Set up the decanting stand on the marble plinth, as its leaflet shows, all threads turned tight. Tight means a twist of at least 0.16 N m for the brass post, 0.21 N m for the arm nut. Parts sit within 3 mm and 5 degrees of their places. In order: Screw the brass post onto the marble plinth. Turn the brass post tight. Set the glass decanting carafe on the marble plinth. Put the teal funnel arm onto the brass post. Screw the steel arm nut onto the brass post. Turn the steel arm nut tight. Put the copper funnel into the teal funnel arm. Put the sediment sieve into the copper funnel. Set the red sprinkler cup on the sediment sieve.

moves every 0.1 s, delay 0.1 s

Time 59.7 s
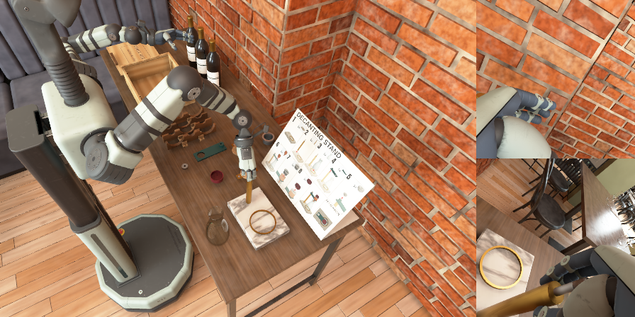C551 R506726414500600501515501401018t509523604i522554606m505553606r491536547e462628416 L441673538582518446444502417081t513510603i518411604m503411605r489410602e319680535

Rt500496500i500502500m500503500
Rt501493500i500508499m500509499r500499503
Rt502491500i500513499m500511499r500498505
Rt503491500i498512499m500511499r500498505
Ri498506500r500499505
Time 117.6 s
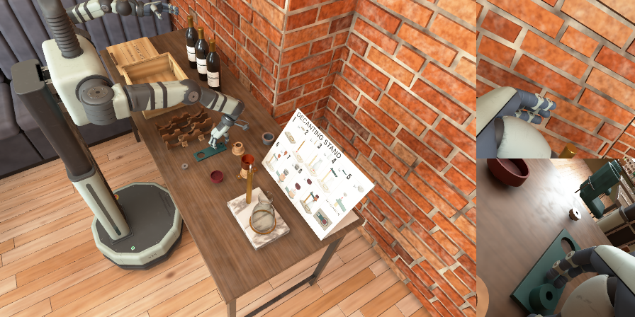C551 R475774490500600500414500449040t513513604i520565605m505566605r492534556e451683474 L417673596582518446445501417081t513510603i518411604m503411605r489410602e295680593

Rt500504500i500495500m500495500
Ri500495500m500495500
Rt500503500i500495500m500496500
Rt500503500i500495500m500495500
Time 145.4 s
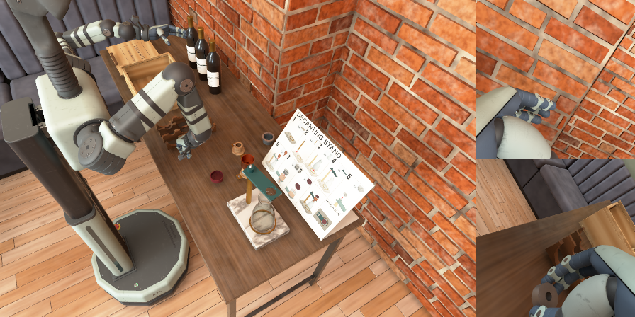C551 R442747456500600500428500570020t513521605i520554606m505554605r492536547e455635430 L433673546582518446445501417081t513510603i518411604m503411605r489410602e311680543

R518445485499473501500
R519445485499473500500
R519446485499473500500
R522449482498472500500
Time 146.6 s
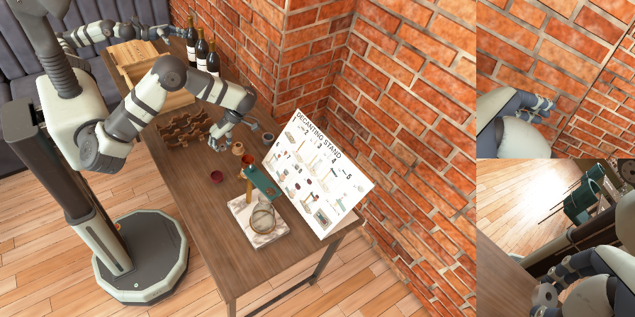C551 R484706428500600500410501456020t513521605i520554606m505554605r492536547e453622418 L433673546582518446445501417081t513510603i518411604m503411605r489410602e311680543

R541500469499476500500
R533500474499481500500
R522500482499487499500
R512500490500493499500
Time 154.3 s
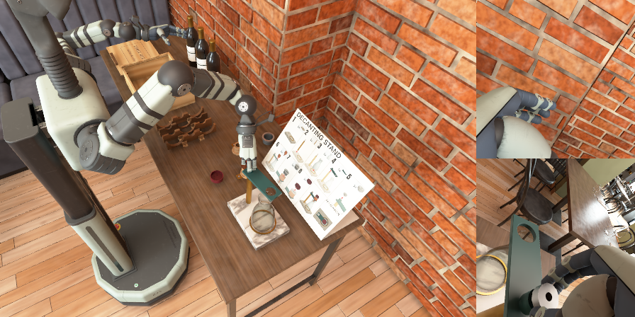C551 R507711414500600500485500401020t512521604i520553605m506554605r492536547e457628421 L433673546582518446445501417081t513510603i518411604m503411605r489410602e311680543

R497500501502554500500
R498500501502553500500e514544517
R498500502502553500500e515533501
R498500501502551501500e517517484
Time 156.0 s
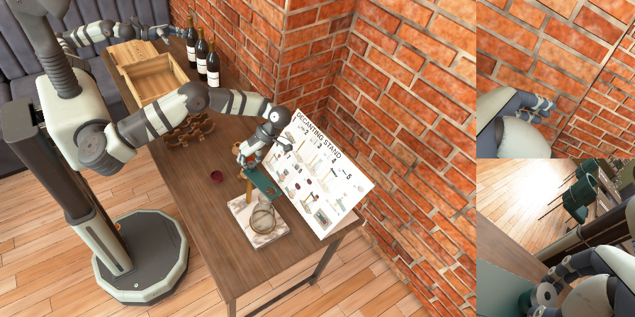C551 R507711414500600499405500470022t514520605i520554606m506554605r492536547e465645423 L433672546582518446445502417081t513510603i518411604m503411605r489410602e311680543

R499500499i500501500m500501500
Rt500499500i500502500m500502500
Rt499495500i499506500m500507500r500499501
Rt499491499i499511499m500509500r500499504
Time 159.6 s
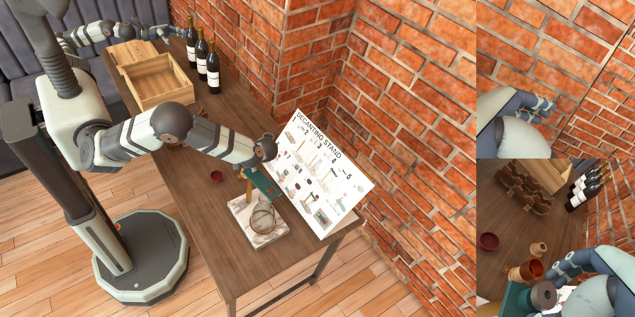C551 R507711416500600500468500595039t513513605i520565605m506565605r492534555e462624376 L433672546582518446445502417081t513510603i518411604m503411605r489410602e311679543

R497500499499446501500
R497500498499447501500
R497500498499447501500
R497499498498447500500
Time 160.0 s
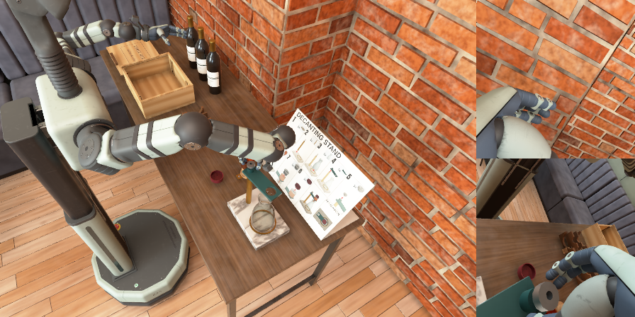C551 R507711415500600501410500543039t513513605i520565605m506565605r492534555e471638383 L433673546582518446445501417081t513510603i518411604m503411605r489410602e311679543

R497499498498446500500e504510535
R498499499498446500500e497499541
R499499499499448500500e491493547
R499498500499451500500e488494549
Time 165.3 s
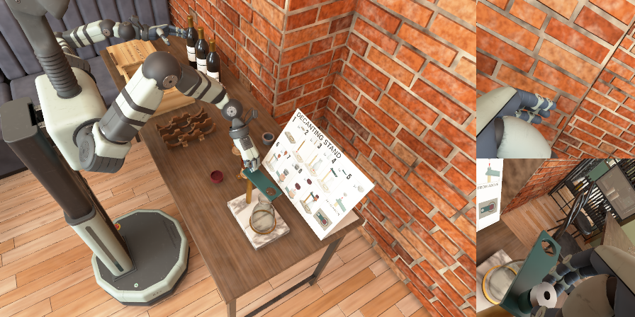C551 R506711414500600500533500406019t512522604i520555605m505553605r492536546e452619415 L433673546582518446445501417081t513510603i518411604m503411605r489410602e311679543

R500499499502555500500
R499500499502555500500
R499500499502554500500e513542525
R499500500503554500500
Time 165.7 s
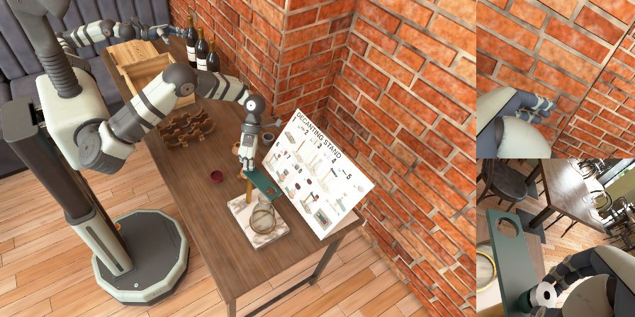C551 R507712414500600499465499406019t512522604i520555605m505553605r492536546e458630422 L433673546582518446445501417081t513510603i518411604m503411605r489410602e311679543

R499500501503553500500
R500500501503554500500e517526491
R499500500502544500500e515510481
R499499499501524501500
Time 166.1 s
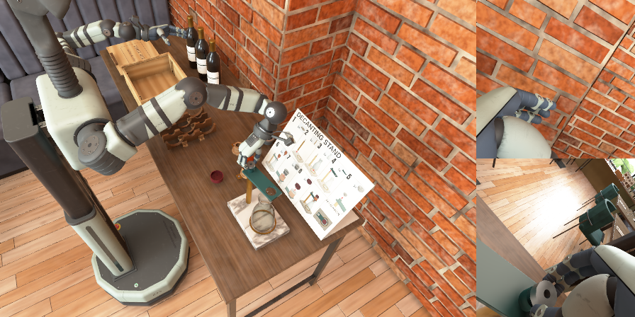C551 R507711414500600499407500463019t513522604i520555605m505553604r492536546e464644423 L433672546582518446445502417081t513510603i518411604m503411605r489410602e311680543

hold
hold
Rt502512497m501498499
Rt501510498i499495499m501499500
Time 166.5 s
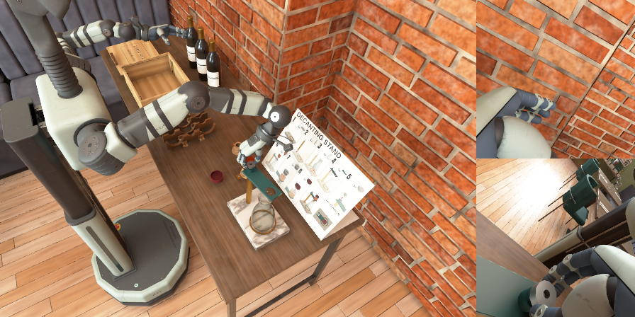C551 R507711414499600499405499469019t513522604i520556605m505553604r492536546e465645423 L433673546582518446445501417081t513510603i518411604m503411605r489410602e311680543

Rt501508498i499496499
Rt500503500i500498500m499500500
Rt501500500i500500499
Rt500499500i500501500m499500500
Rm500501500
R499500498t500500499i500501500
Rt500498500i500503500m500503500
Rt500494500i500506500m500508500r500499502
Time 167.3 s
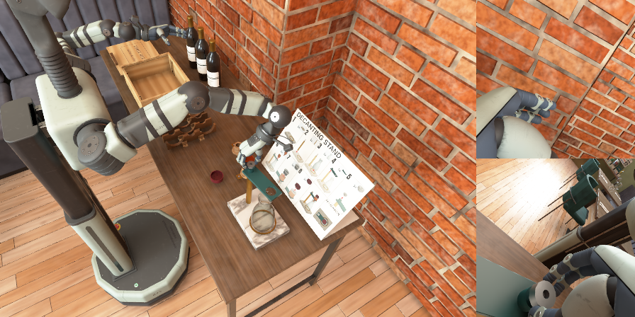C551 R507711414499600499405499468023t513520604i520557605m505554605r492536546e465645423 L433673546582518446445501417081t513510603i518411604m503411605r489410602e311679543

Rt500493500i500507500m500510500r500499504
Rr500499504
Rt500498500r500499505
Rr500499504
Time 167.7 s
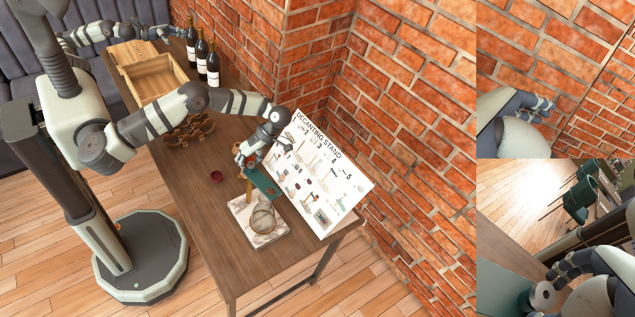C551 R507711414499600499405499468038t513514604i520564605m505564605r492535550e465645423 L433673546582518446445501417081t513510603i518411604m503411605r489410602e311679543

Rr500499504
R499500498500493500500e498495500
R499500497500484500500
R499499497500469499500r500500501
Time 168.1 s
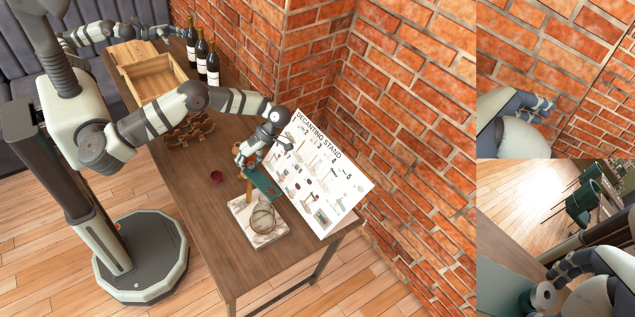C551 R507711414499600500409499458039t513514604i520565605m505565605r492534555e464642423 L433673546582518446445501417081t513510603i518411604m503411605r489410602e311679543

R499499497499455499500
R499498498499448500500
R499499498498447500500
R500499497498447500500
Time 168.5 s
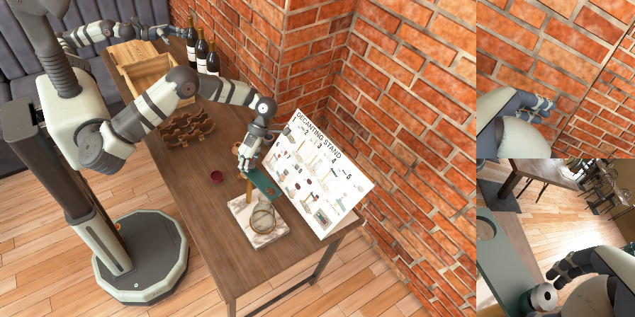C551 R507711414499600500449500414039t513514604i520565605m505565605r492534555e458635426 L433673546582518446445501417081t513510603i518411604m503411605r489410602e311679543

R502499497498446500500e474468498
R502498498499446500500
R501499499499447499500
R501499499499447499500
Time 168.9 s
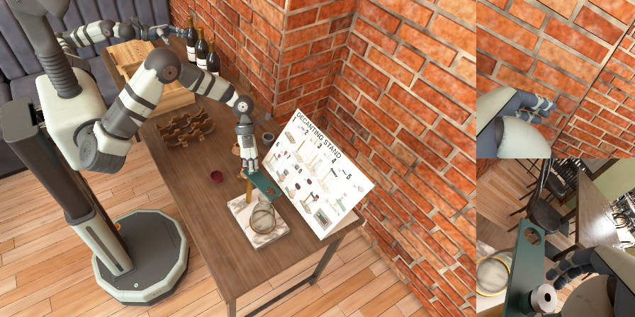C551 R507711414499600500526500403039t513514604i520565605m505565605r492534555e448621424 L433672546582518446445501417081t513510603i518411604m503411605r489410602e311679543

R501499499499446500500
R502499499499446500500e486481481
R502500499499447500500
R501500499499447500500
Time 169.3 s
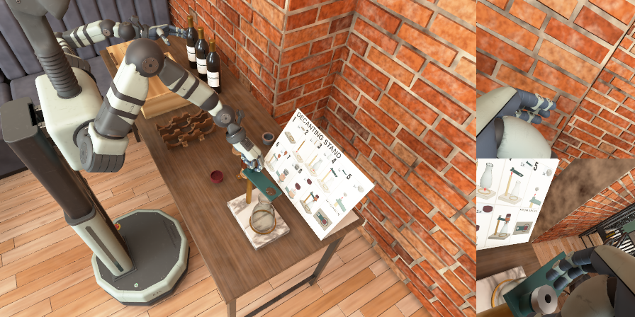C551 R507712415499600500587501450039t513514604i520565605m505565605r492534555e440610417 L433673546582518446445501417081t513510603i518411604m503411605r489410602e311679543

R501500498499447500500
R501500498498446500500
R500500498498446500500
R500501498499446501500
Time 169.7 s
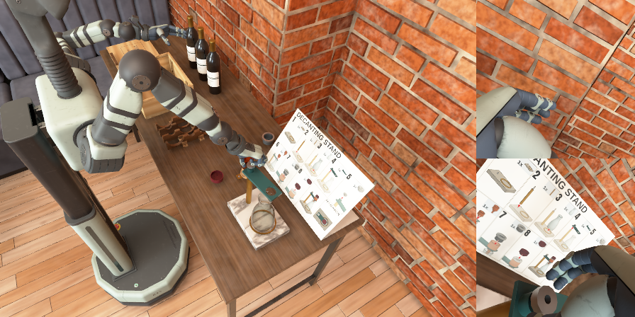C551 R507712416499600499597501526039t513514604i520565605m505565605r492534555e442606398 L433672546582518446445502417081t513510603i518411604m503411605r489410602e311679543

R500501499499446501500
R500501499499445501500
R499501499499445501500
R499500499499445501500
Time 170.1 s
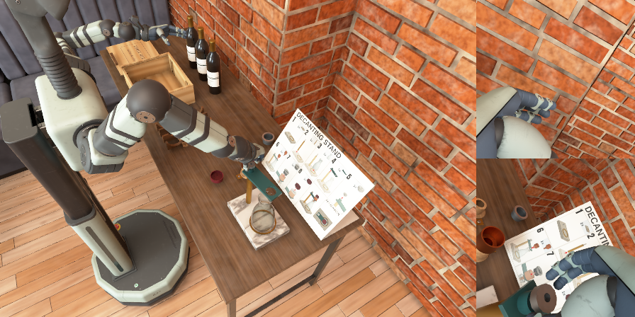C551 R507711416499600500550501587039t513514604i520565605m505565605r492534555e450611380 L433672546582518446445502417081t513510603i518411604m503411605r489410602e311679543

R498500499499446501500
R498500499499446501500
R497500499499446501500
R497500499499446501500
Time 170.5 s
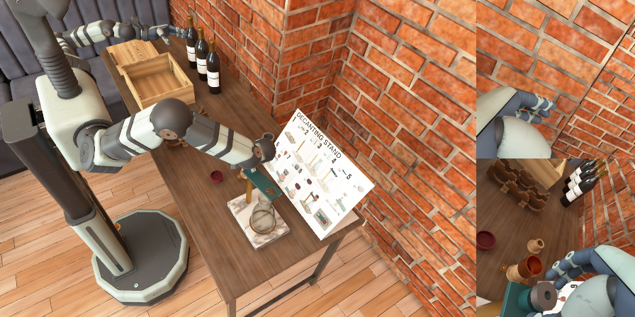C551 R507711416500600500473500596039t513514604i520565605m505565605r492534555e460622378 L433672546582518446445501417081t513510603i518411604m503411605r489410602e311679543

R497500498499446501500
R497500498499447501500
R497500497499447501500e516530517
R498500497499446501500
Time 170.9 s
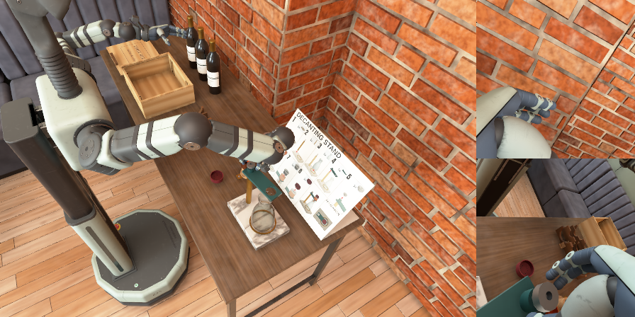C551 R507712415500600500413500549039t513514604i520565605m505565605r492534555e470636382 L433672546582518446445501417081t513510603i518411604m503411605r489410602e311680543

R497499498499446501500
R498499499498446500500e503508535
R498499499498446500500e495494545
R498499499498448500500e489489551
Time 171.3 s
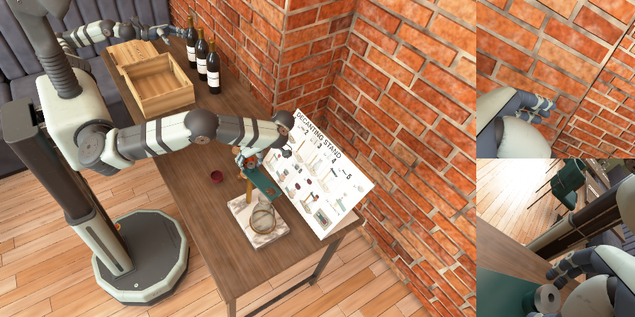C551 R507712414500600500404500472039t513514604i520565605m505565605r492534555e473643393 L433672546582518446445502417081t513510603i518411604m503411605r489410602e311680543

R499498499499451500500e486494553
R499498499499465500500
R499499499500484500500
hold
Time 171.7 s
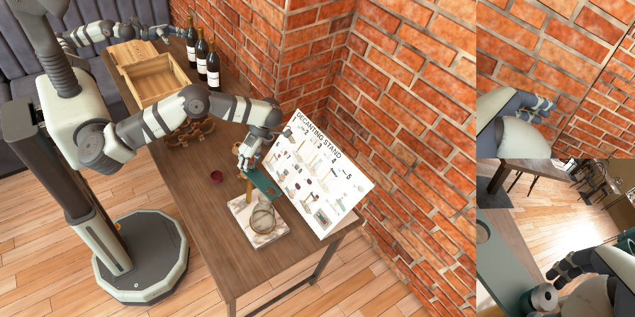C551 R507711414500600499435500424039t513514604i520565605m505565605r492534555e468640413 L433673546582518446445501417081t513510603i518411604m503411605r489410602e311680543

R499501496500500500500
R499500497
Rm501500500
Rt500504500i500497500m501497500
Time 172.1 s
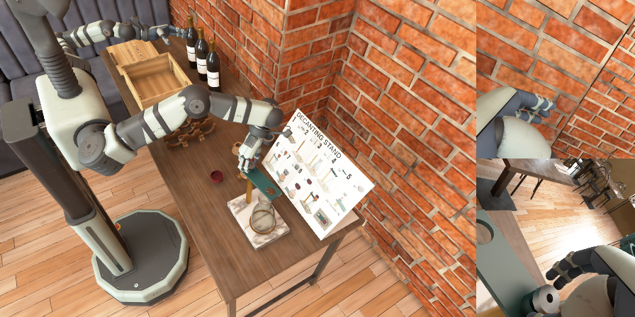C551 R507712414500600500436500423039t513514604i520565605m505565605r492534555e468641414 L433672546582518446445502417081t513510603i518411604m503411605r489410602e311679543

Rt500505500i500496500m500496500
Rm500496500
Rt499504500i500496500m500496500
Rt499504500m500496500
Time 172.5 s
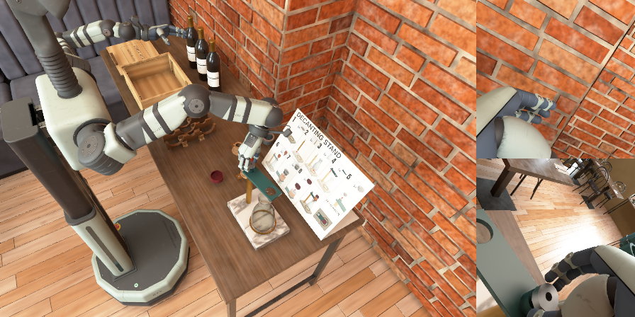C551 R507711414500600500436500423030t513518604i520561605m505561605r492534555e468641414 L433673546582518446445501417081t513510603i518411604m503411605r489410602e311679543

Ri500496500m500496500
Rt500499500m500496500
Ri500497501m500496501
Ri500497501m500496501
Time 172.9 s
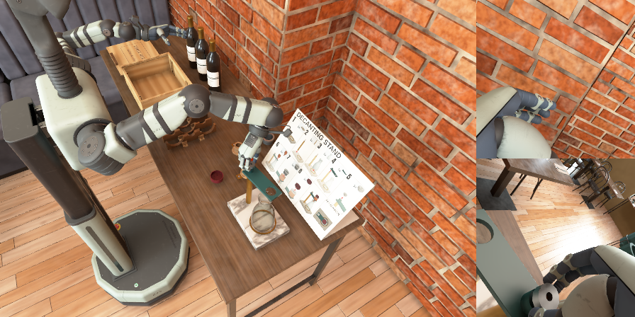C551 R507711414500600500436500423025t513519605i520557605m505556605r492534555e468641414 L433673546582518446445501417081t513510603i518411604m503411605r489410602e311679543

Ri500496500m500501500
Ri500494500m500501499
Ri500494500
Rt500504499i500498499m500497499
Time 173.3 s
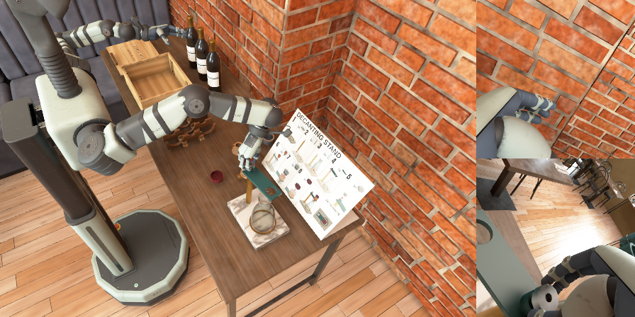C551 R507711414500600500436500423024t513518605i520553606m505556605r492534555e468641414 L433672546582518446445502417081t513510603i518411604m503411605r489410602e311679543

Rt501508499i499497498m500495499r500500498
hold
Rt500507499i499496499r500500497
R498500499500501500500t500508499i499495499m500496499
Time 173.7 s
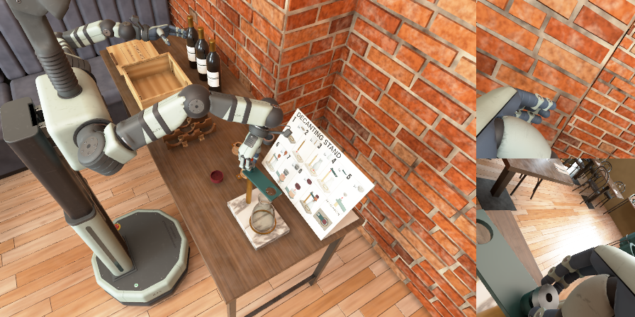C551 R507711414500600500436500423022t513520604i520553605m505554605r492534554e468641414 L433672546582518446445501417081t513510603i518411604m503411605r489410602e311679543

R498500498500502500500t500509498m500495498r500500498
R499500498501507500500r500500498e499495497
R499500498501513500500r500500498
R498500499501526500500r500500498
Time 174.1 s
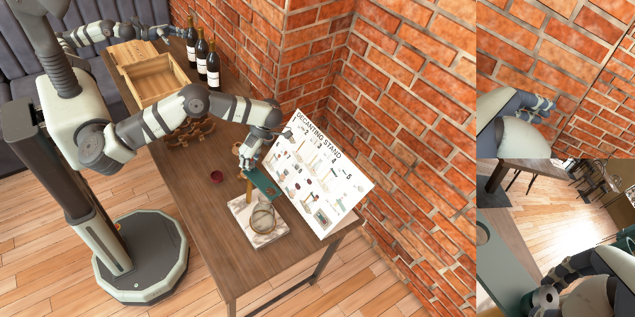C551 R507711414500600500431500428021t512520604i520553605m506554605r492534551e467640413 L433672546582518446445502417081t513510603i518411604m503411605r489410602e311679543

R498500499501542500500
R499500499501551500500t501510498m499495498r500500498
R499500499501554499500t501511497i499494498m499494498
R499500500501554499500t502509498i499496498m499495498r500501498
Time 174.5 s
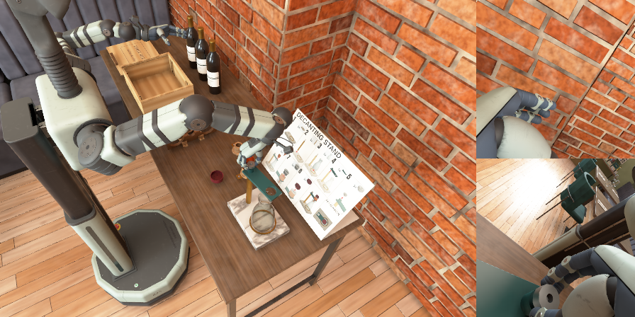C551 R507712414499600500402499480021t512520604i520552605m505554605r492534549e470638400 L433672546582518446445502417081t513510603i518411604m503411605r489410602e311679543

R499500500501554499500
R500500500502554499500i499496499
R501500500502555499500r500501499
R501500500501554500500
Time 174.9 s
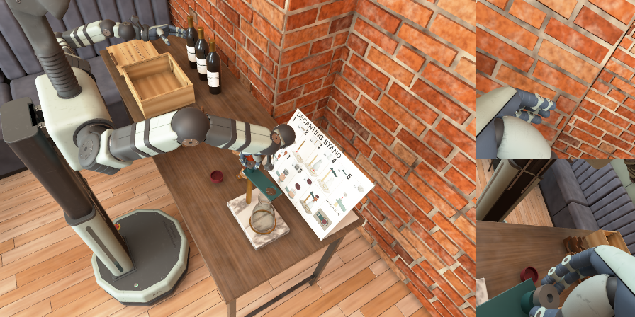C551 R506711415500600500423500564021t513520604i520553605m505554605r492535547e467632379 L433672546582518446445502417081t513510603i518411604m503411605r489410602e311679543

R501500500501554500500t501510498i499494498m500494498
R502501499501553499500t500509498
R502501499501554498500i499495499
R502500498501554498500t500510498
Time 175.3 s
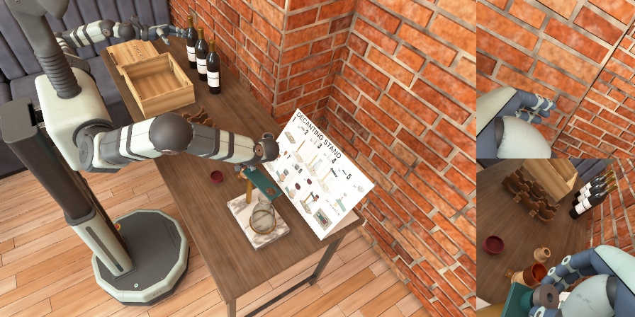C551 R506712416499600500481500598020t513520604i520553605m505554605r492536547e461625369 L433672546582518446445502417081t513510603i518411604m503411605r489410602e311679543

R503500498501554499500t500511498i499494499m500494498
R503500498501554499500t500513497i499493498m500493498
R503500497501554499500
R502500497501554498500m500493497
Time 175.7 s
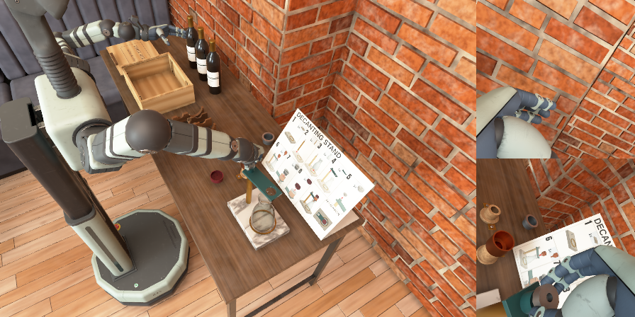C551 R506712416499600500555501583020t513521604i520553605m505554605r492536547e451618363 L433672546582518446445502417081t513510603i518411604m503411605r489410602e311679543

R502499497500554498500i499494498
R502499497501554499500
R501499497501554499500
R501498497501554498500
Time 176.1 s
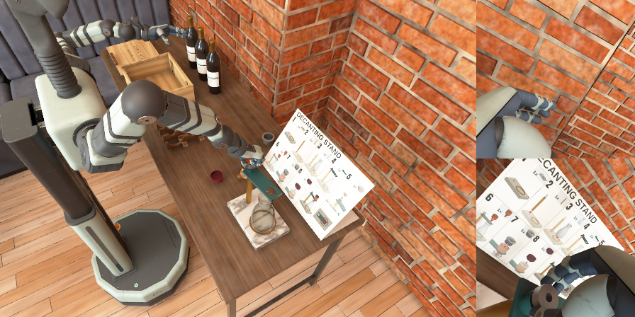C551 R507712416499600500599501510020t513520604i521552605m506554605r492536547e447609383 L433673546582518446445501417081t513510603i518411604m503411605r489410602e311679543

R500498498501554498500
R500498497502555499500
R499499497502555499500
R498499497501555499500t501509498i499497499m499495498
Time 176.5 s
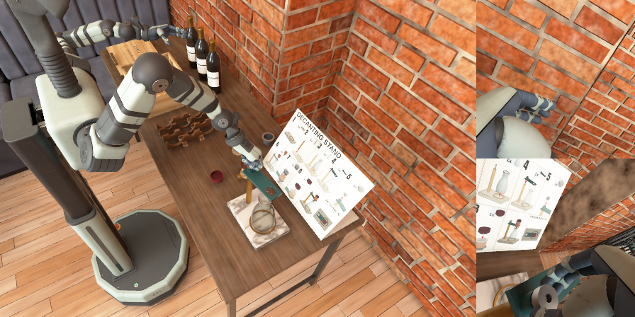C551 R507712415499600500578501437020t512520604i521552605m506553605r492536547e448612406 L433673546582518446445501417081t513510603i518411604m503411605r489410602e311679543

R498499497501555500500t501511498m499494498
R498499497501554500500t501509498m499495498
R497499497501554500500t501511498m500494498
R496500498502554500500t501510498m500495498
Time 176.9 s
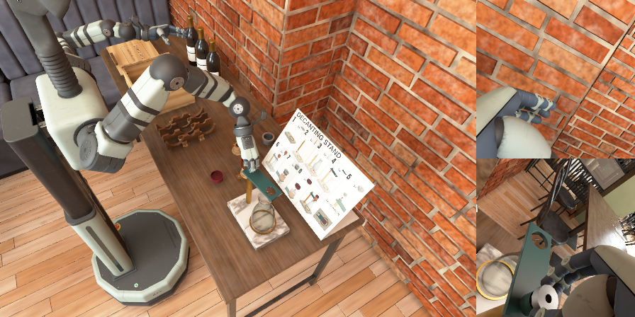C551 R507712414500600499519500402021t512520604i520552605m505553605r492536547e453620416 L433673546582518446445501417081t513510603i518411604m503411605r489410602e311679543

R497501499502554500500e515540524
R497500500502553500500t502512497m500494498
R497500501502553500500t502514497i499496499e513544519
R498501502502553500500t502514496m500493497
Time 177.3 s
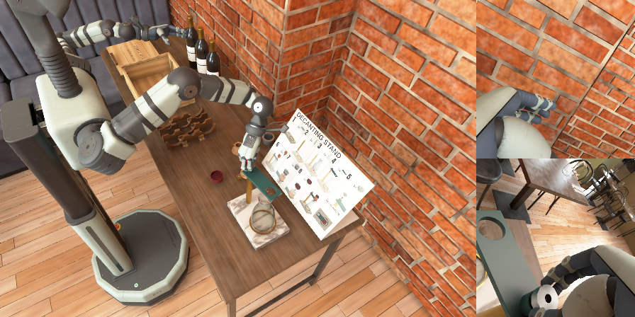C551 R507712413500600499444500417020t512520604i520553605m505553605r492536547e459635425 L433672546582518446445502417081t513510603i518411604m503411605r489410602e311679543

R498500502502553500500t501512497e516522489
R498500501502539501500t501513496i499494498
R498500500502519501500t500512497e507501487
Rt499510497i499495498m499493497
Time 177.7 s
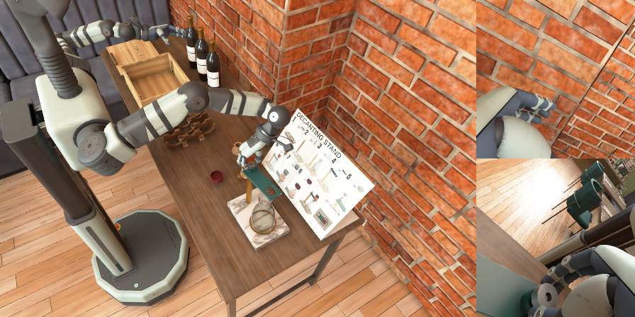C551 R507712414500600499405499468020t513521604i521553605m506554605r492536547e465645423 L433672545582518446445502417081t513510603i518411604m503411605r489410602e311679543

Rt500512497i499495499
hold
Rt500506499i499497500m500497499
Rt499500500i500500499m501500500
Rt500499500m500501500
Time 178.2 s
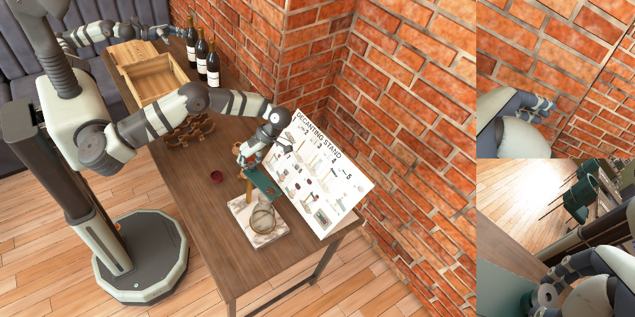C551 R507712414500600499405500469021t513520604i521553606m505554605r492536547e465645422 L433672546582518446445502417081t513510603i518411604m503411605r489410602e311680543

Ri500501500m500501500
Rt500499500i500501500m500501500
Rt500499500i500501500m500502500
Rt500495500i499505500m500506500r500500501
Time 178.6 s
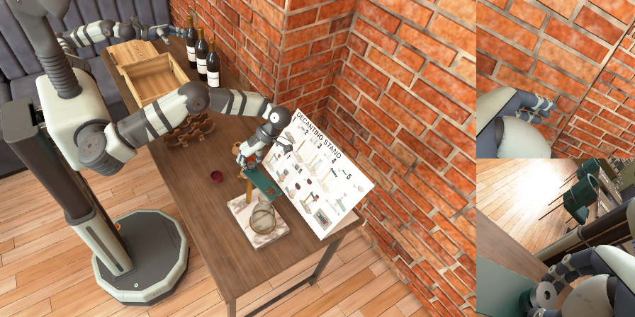C551 R507712414500600500405500469025t513518604i521556605m506555605r492536547e465645422 L433673546582518446445501417081t513510603i518411604m503411605r489410602e311680543

Rt500493500i500511500m500509500r500499504
Rt500495500i499510500r500498505
Rt499498500i499505500r500498506
Rr500499505
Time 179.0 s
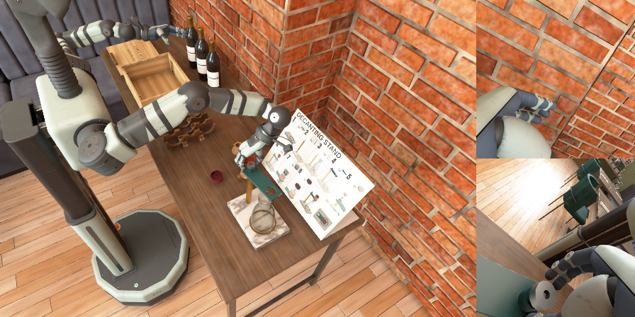C551 R507712414500600500405500468040t513513604i521566605m506564605r492534551e465645422 L433672546582518446445501417081t513510603i518411604m503411605r489410602e311680543

Rt500501500
R499500498500496500500t500501500
R499500498500488500500r500500501e496493503
R499499498499474500500
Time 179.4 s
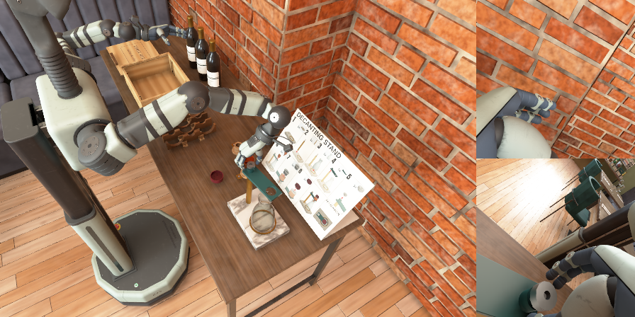C551 R507712414500600500408500461039t513513604i520566605m506565605r492534555e465643422 L433672546582518446445502417081t513510603i518411604m503411605r489410602e311680543

R499499497499458500500
R499499497499449500500
R500498498499447500500
R500498497498446499500
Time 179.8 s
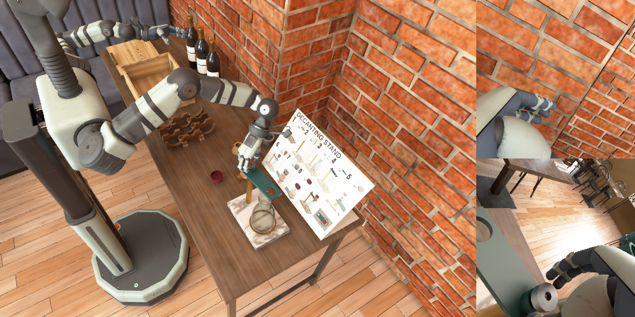C551 R507712414499600500444500417039t513514604i520566605m506565605r492534555e459636426 L433673546582518446445501417081t513510603i518411604m503411605r489410602e311680543

R501499497498446499500
R501499498499446500500
R501499498499447500500
R501499499499447499500
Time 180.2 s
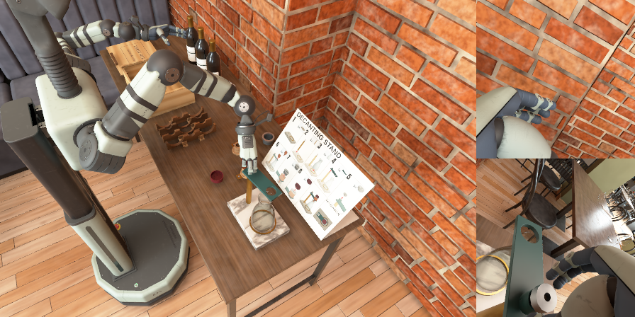C551 R507712414499600500520500402039t513514604i520566605m506565605r492534555e449622424 L433672546582518446445502417081t513510603i518411604m503411605r489410602e311680543

R502499499499446499500
R502499499498446500500e483480486
R501499499498447500500
R501499499499447500500
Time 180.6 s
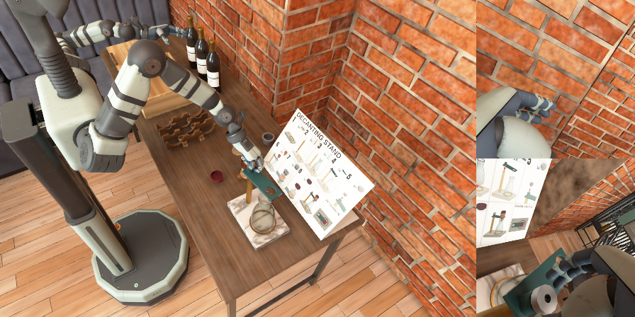C551 R507712415499600499583500445039t513514604i520566605m506565605r492534555e441611418 L433672546582518446445502417081t513510603i518411604m503411605r489410602e311679543

R501500499499446500500
R501501498499446500500
R501501498499446501500
R500501498499447501500
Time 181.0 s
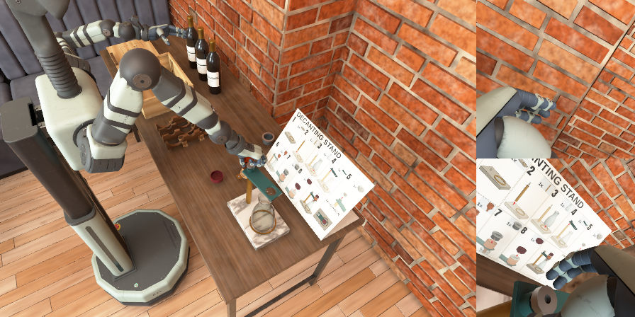C551 R507712416499600500596501529039t513514604i520566605m506565605r492534555e444606393 L433672546582518446445502417081t513510603i518411604m503411605r489410602e311679543

R500500499499446501500
R500500499499445501500
R499501499499445500500
R498501499499446500500
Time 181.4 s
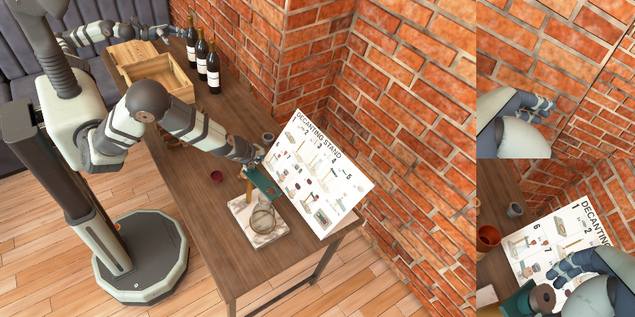C551 R507712416499600500555501584039t513514604i520566605m506565605r492534555e449611379 L433672546582518446445502417081t513510603i518411604m503411605r489410602e311679543

R498500499499446501500
R498500500499445501500
R498500499499446501500
R498500499499446501500
